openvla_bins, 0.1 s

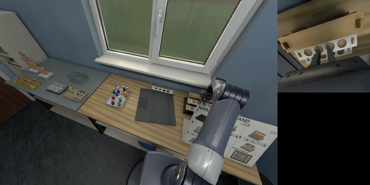R 548 82 861, 0 66 75, 94 26 -23, 23. Base. Camera 810, 0 -66 -75

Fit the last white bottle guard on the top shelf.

117 122 126 131 129 127 53 128 128 128
